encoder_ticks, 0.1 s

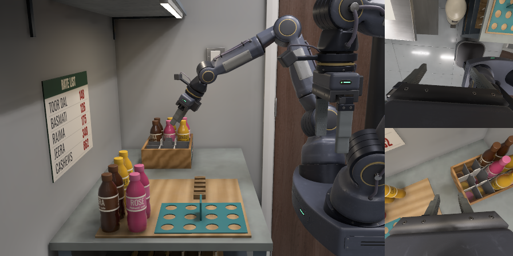R joints -8 19 -15 96 -36 33 32, 570 -332 219, 53 -18 -83, -31 -95 0, 45. L joints -8 -26 -15 104 -27 98 -10, 218 381 336, 0 0 -100, 0 -100 0, 110. Torso joints 536. Base. Camera 437 1048 510, 5 -97 -23, -100 -5 -2
1957,2266,1873,3144,1635,2420,2416,45,1954,1752,1874,3230,1742,3166,1930,110,536,0,0,2048

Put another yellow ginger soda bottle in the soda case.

1944,2321,1915,3074,1670,2474,2378,45,1954,1752,1874,3230,1742,3166,1930,110,536,0,0,2048
